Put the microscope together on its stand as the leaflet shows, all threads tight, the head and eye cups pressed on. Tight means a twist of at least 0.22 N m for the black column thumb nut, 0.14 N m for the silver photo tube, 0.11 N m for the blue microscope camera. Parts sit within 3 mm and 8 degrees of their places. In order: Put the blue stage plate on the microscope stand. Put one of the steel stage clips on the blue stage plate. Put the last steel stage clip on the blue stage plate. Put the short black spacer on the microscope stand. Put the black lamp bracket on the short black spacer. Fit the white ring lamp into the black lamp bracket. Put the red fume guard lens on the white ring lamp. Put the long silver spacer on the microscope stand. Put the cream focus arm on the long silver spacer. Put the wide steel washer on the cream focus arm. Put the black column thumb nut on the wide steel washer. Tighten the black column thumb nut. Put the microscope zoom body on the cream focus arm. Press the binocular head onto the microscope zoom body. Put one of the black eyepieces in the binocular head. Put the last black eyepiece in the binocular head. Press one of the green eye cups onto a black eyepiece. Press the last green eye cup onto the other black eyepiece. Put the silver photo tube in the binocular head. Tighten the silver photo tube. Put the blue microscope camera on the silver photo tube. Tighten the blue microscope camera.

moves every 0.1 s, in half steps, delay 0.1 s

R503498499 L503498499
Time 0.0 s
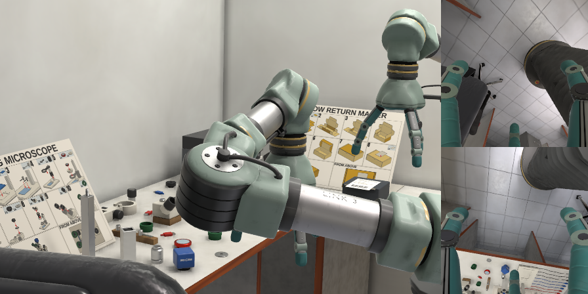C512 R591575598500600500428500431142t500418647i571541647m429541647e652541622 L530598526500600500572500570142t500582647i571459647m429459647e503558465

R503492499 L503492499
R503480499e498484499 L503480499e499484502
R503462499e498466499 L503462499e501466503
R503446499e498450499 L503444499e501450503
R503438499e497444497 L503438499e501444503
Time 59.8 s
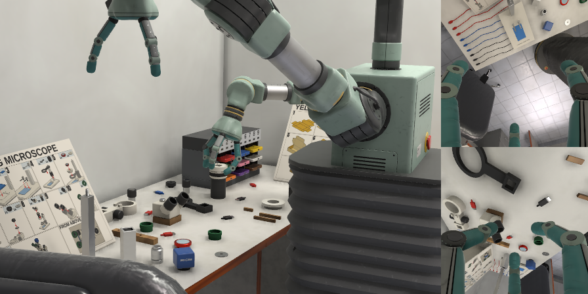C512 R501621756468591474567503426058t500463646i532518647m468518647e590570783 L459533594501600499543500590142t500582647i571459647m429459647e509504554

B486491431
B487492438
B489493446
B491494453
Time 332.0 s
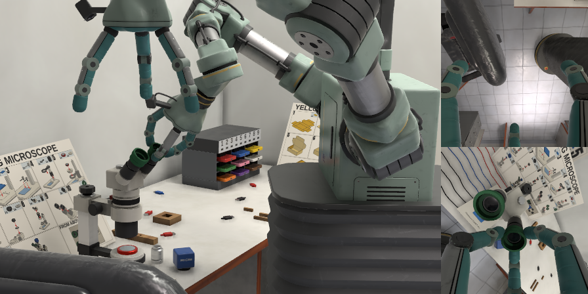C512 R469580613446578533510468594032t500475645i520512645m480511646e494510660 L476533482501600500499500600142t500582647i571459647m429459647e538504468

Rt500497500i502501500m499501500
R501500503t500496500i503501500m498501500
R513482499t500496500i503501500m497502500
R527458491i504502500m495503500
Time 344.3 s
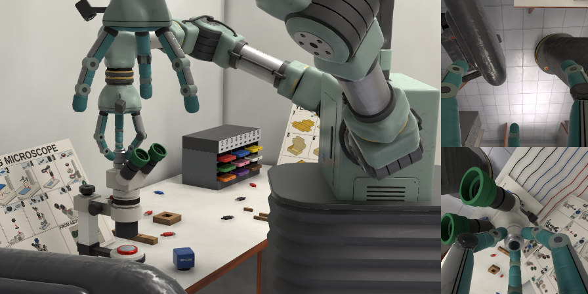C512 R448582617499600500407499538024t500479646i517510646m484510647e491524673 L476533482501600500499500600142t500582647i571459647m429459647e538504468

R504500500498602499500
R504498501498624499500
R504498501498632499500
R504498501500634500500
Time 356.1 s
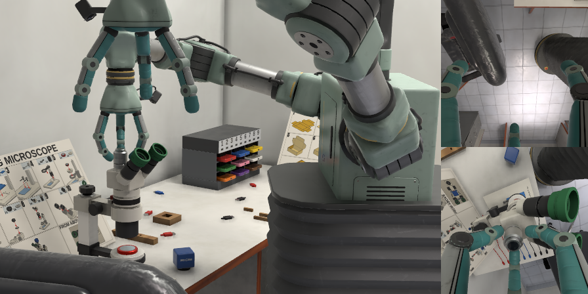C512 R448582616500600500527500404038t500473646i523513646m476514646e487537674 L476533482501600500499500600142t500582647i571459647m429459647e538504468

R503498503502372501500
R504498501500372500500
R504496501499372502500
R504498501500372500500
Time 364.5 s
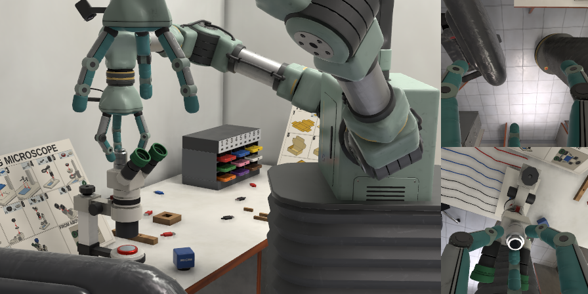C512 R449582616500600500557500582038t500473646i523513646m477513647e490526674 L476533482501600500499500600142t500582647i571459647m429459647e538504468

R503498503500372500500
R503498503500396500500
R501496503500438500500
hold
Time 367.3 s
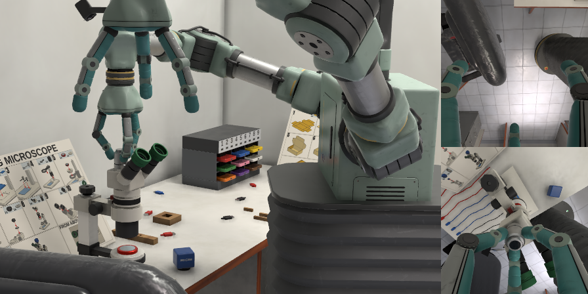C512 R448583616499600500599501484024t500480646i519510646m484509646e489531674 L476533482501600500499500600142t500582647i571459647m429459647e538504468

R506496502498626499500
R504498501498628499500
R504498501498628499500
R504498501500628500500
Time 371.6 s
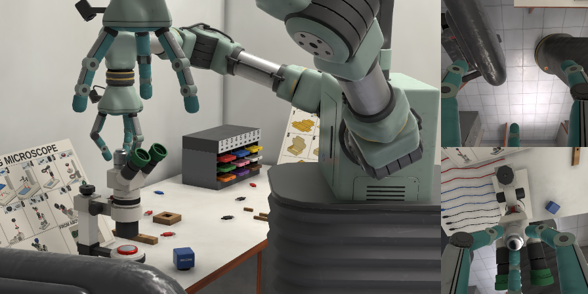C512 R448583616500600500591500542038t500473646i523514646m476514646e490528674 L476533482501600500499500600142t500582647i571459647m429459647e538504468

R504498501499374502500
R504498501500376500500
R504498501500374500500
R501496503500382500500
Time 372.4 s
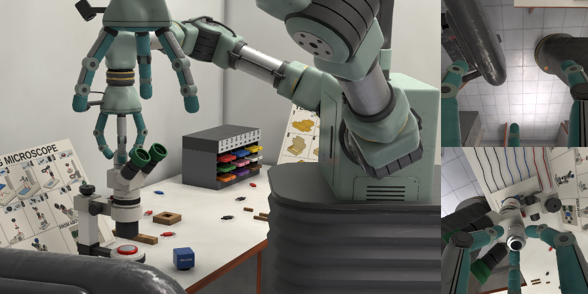C512 R449583616500600500480500598038t500473646i523514646m476514646e491524673 L476533482501600500499500600142t500582647i571459647m429459647e538504468

Rt500505500i496498500m504498500
Ri496498500
Rt500505500i496497500m504498500
Rt500505500i501500500m504498500
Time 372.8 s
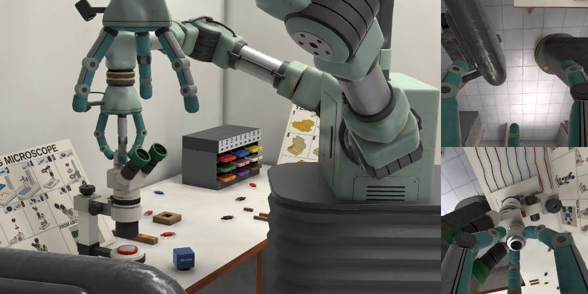C512 R449583616500600500479500598031t500478646i521512647m479512646e491524673 L476533482501600500499500600142t500582647i571459647m429459647e538504468

Rt500505500i501500500m504498500
Rt500499500m504498500
Rt500502499i495497499m502498499
R501498503t500506497i490494496m506496497
Rt500508497i489494496m508495496
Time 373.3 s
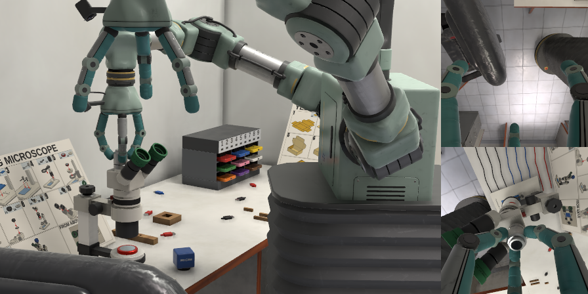C512 R449583616500600500480500598027t500480647i521512647m483511647e491524673 L476533482501600500499500600142t500582647i571459647m429459647e538504468

R502498501500506500500i491495496
R502496501500542500500
R501496503499584502500m509495496e494516500
R503496503499614502500i491495496
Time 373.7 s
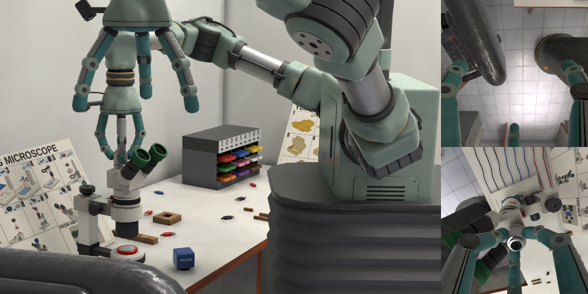C512 R449583616500600500486500599025t500482646i519511647m483510646e491524673 L476533482501600500499500600142t500582647i571459647m429459647e538504468

R503498503499624502500
R503496503498626499500t500508497i490495496
R503496503498626499500
R503496503498624499500t500509496i488495495m509494495
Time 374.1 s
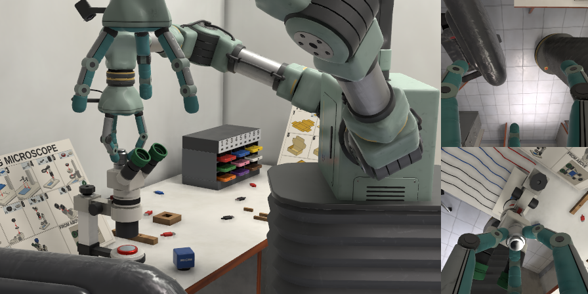C512 R448583616499600500556500583025t500481647i520510647m484510646e490527674 L475533482501600500499500600142t500582647i571459647m429459647e538504468

R505496504500624500500
R505496504500626500500t500510495i487495494m510493494
R506496502500626500500
R506496502500626500500
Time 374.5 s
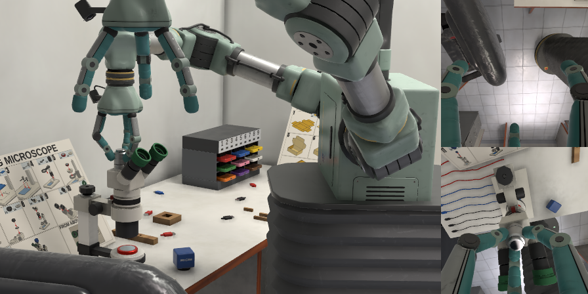C512 R448583616499600500598501520024t500481647i520510647m483510646e489529674 L475533482501600500499500600142t500582647i571459647m429459647e538504468

R506496502498624499500
R504496501498626499500
R504496501498626499500e491528496
R504498501500626500500
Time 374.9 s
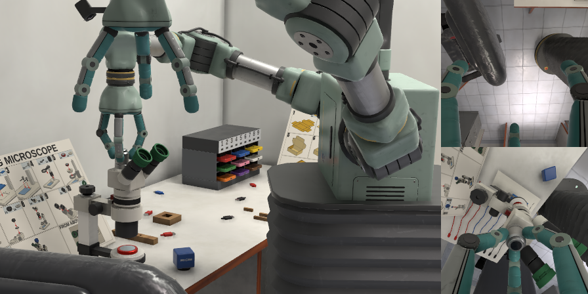C512 R448583616499600500584500446024t500481646i519511646m483510646e489532675 L476533482501600500499500600142t500582647i571459647m429459647e538504468

R504498501500624500500
R504498501500624500500
R502498501498626499500
R504498501498626499500
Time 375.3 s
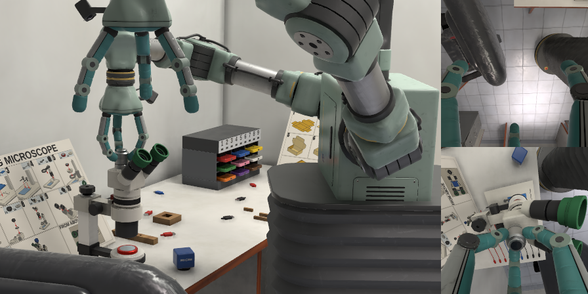C512 R448583616499600500522500403024t500482646i519511646m483510646e487536674 L476533482501600500499500600142t500582647i571459647m429459647e538504468

R504498500498626499500
R504498500500624500500
R503498499500618500500
R502498501500582500500
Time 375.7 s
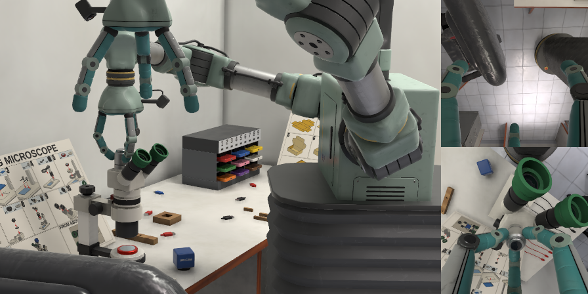C512 R448583616500600500447500415024t500482646i519511646m483510646e486540674 L476533482501600500499500600142t500582647i571459647m429459647e538504468

hold
hold
hold
hold
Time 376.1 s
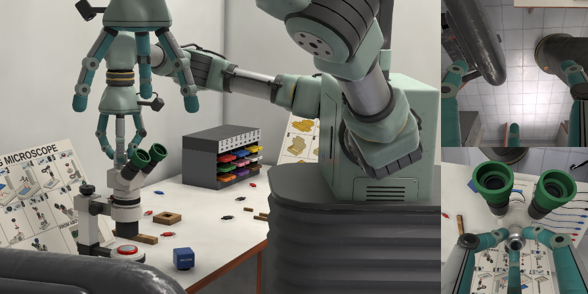C512 R448583617500600500421500439024t500481646i519511646m483510646e486542673 L476533482501600500499500600142t500582647i571459647m429459647e538504468

Rt500505498i494497497m506497497
R503498499t500499500i500499500m501500500
Rt500498500i501501500m499501500
Rt500497500i502501500m498501500
R504498500t500497500i504502500m497502500
Rt500495500i504502500m497503500
R504498501i502501500m497503500
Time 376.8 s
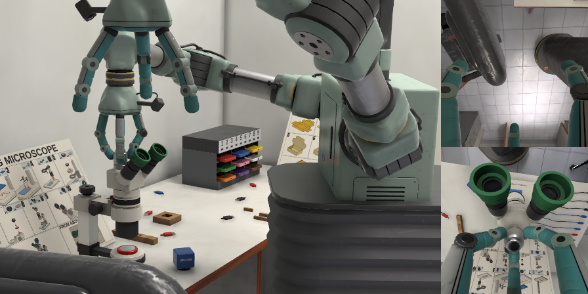C512 R448583616500600500421500439031t500478646i521512646m479511646e486542673 L476533482501600500499500600142t500582647i571459647m429459647e538504468

hold
hold
Rt500499500
R503498503500478500500
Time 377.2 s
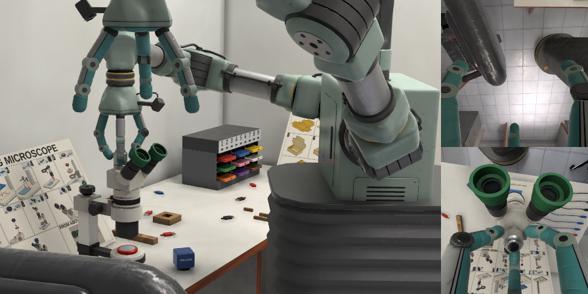C512 R448583616500600500421500439038t500474647i523513646m476514646e486542673 L476533482501600500499500600142t500582647i571459647m429459647e538504468

R503498503500436500500
R501498503500398500500
R501496503500380500500
R501496503500376500500
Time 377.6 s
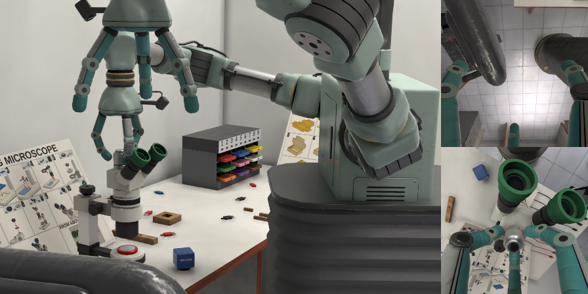C512 R448583616500600500452500412038t500473647i523513646m476514646e486540674 L476533482501600500499500600142t500582647i571459647m429459647e538504468

R501496503500376500500
R502496501500376500500e504486500
R504496501500374500500
R504496501500374500500
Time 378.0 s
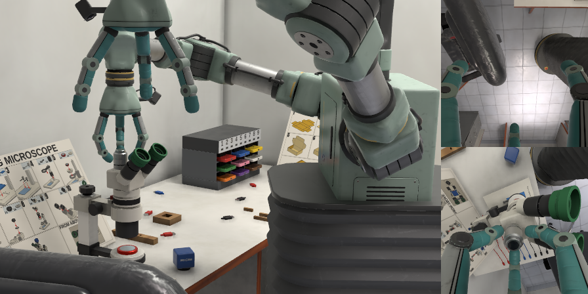C512 R448583616500600500526500404038t500473647i523513646m476514646e487536674 L476533482501600500499500600142t500582647i571459647m429459647e538504468

R504498501500374500500
R503498503500376500500
R503498503500376500500
R503498503499374502500
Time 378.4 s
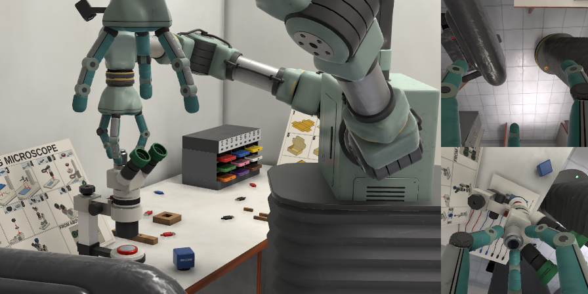C512 R448583616500600500587500450038t500473647i523513646m476514646e488533674 L476533482501600500499500600142t500582647i571459647m429459647e538504468

R502498501499374502500
R504498501500374500500
R502496501500376500500
R501496503500376500500
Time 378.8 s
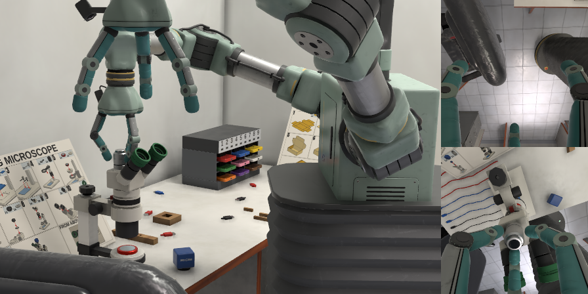C512 R448583616500600500597500525038t500473647i523513646m476514646e489529674 L476533482501600500499500600142t500582647i571459647m429459647e538504468

R501498503500374500500
R504498501502374501500
R504498501501374503500
R504498501500374500500
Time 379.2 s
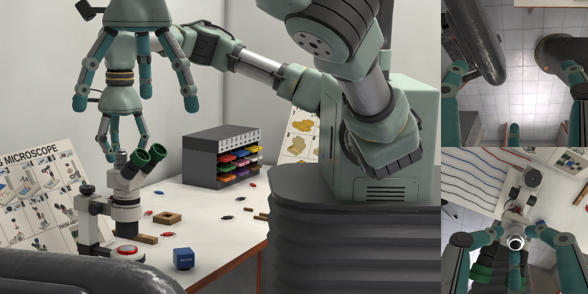C512 R448583616500600500551500586038t500473647i523513646m476514646e490526673 L476533482501600500499500600142t500582647i571459647m429459647e538504468

R501498503500376500500
R501498503500398500500
R501498503500440500500
R504498501500476500500
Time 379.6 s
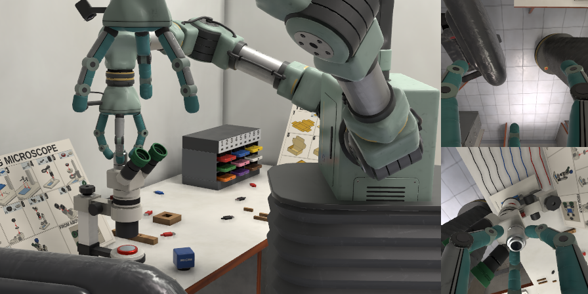C512 R448583616499600500483500599038t500473647i523513646m476514646e491524673 L476533482501600500499500600142t500582647i571459647m429459647e538504468

R502498501
Rt500505500i496498500m504498500
hold
Rt500505500i496498500m504498500
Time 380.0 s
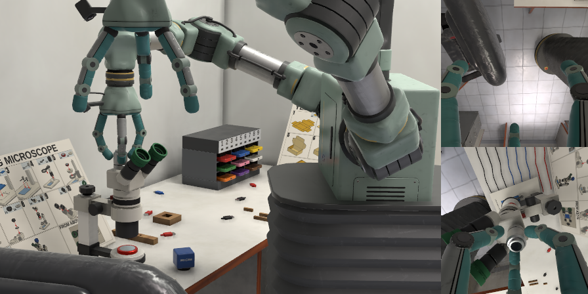C512 R448583616499600500478500598034t500475647i521512646m478513646e491524673 L476533482501600500499500600142t500582647i571459647m429459647e538504468

Rt500505500i496498500m504497500
Rt500505500i501500500m504497500
Rt500505500i501500500m500499500
Rt500503500m499500500
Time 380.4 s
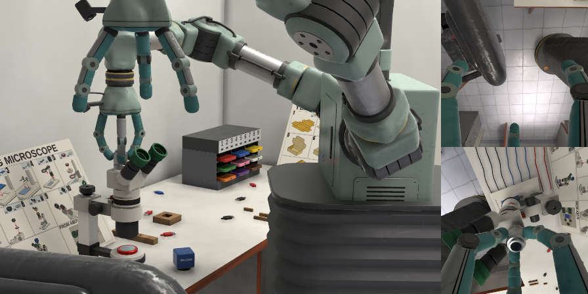C512 R448583616499600500478500598027t500481647i521512647m481511647e491524673 L476533482501600500499500600142t500582647i571459647m429459647e538504468

Rt500504498i491495497m507496497
Rt500508496i486492494m514492494
Rm514492493
R503498503500524500500t500508496
R503496503500564500500i488494495m513494494
R503496503498602499500i488495495e493518502
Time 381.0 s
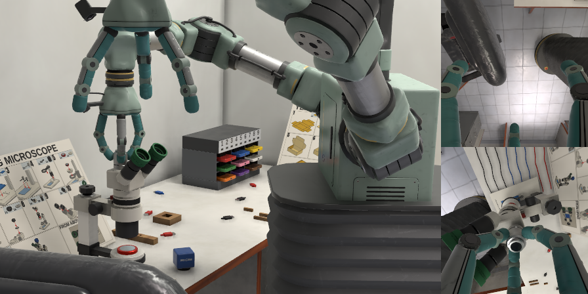C512 R448583616499600500481500598024t500482646i519510646m481510646e491524673 L476533482501600500499500600142t500582647i571459647m429459647e538504468

R503496503497620501500i487496495
R503498503499624502500
R504496501500624500500t500509496i485495494m513491494
R506496502498626499500t500511495i483494493m514490493
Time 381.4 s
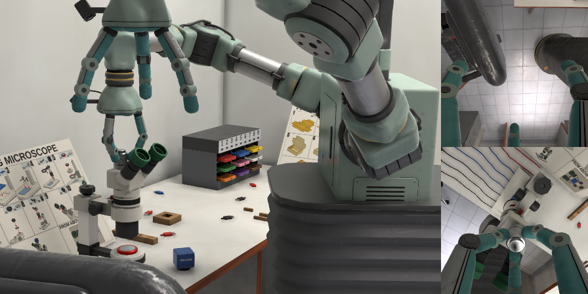C512 R448583616499600500547501589024t500482646i520509647m482511646e490527674 L475533482501600500499500600142t500582647i571459647m429459647e538504468

R504496501498626499500t500512494i481494491m516490491
R504498501500626500500
R504498501500624500500
R504496500500624500500t500510495i483495492m514491492
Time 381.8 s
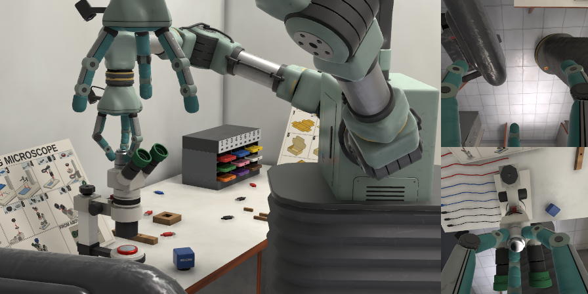C512 R448583616499600500595501530024t500483646i519510646m482510646e489529674 L476533482501600500499500600142t500582647i571459647m429459647e538504468

R504496500498624499500t500512495i482494492m516490492
R504496500498626499500
R504498501498626499500e492528499
R504498501500626500500i480496491m514488491
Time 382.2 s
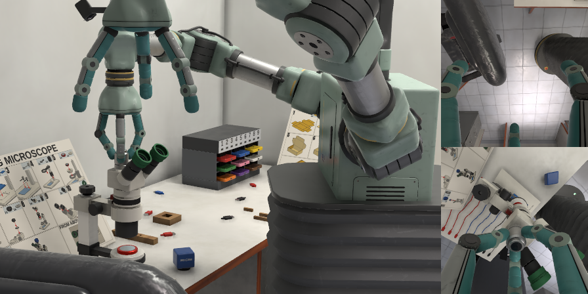C512 R448583616500600500590500456024t500483646i520508646m483511646e489531674 L476533482501600500499500600142t500582647i571459647m429459647e538504468

R504498501500626500500i478499491m512486492
R506496500500626500500i477501491m510484492
R506496500497626501500i477503491m509481491
R504498501497626501500t500512494i480506493m509478491
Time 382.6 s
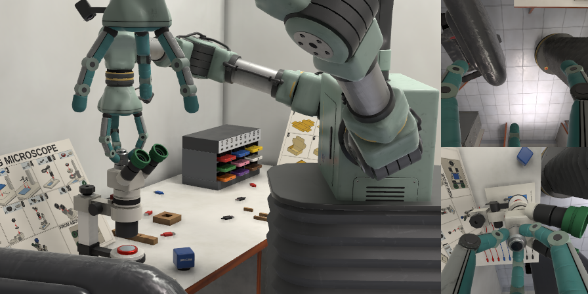C512 R448583616500600500533501406024t500483646i519504645m485516646e487535674 L476533482501600500499500600142t500582647i571459647m429459647e538504468

R502498501498626499500
R499498502500604500500i484508495m510476490
R499498502500564500500i487506496m510475490
R499496504i493501498
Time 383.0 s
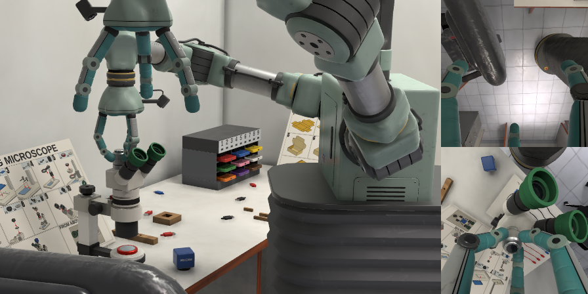C512 R449583616500600500461500408022t500480647i511510644m485516646e487539674 L476533482501600500499500600142t500582647i571459647m429459647e538504468

Ri498495499m506477491
Ri499494500m505477492
hold
Rt500509496i499497499m504489496
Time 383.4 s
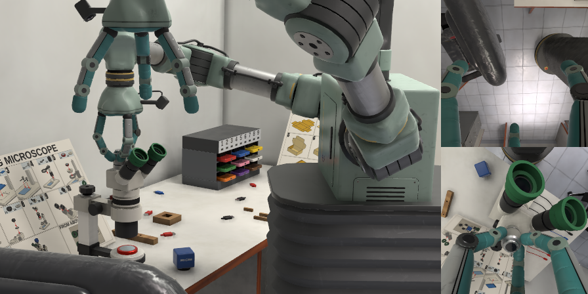C512 R448583616500600500451500413022t500478647i509513644m488515646e486540673 L476533482501600500499500600142t500582647i571459647m429459647e538504468

Rt500501500i499501499m500500499
Rt500499500i501502499m498501500
Rt500497500i502502500m497501500
R500484504t500496499i503501499m496500500
R500460504t500493499i508502500m491501500
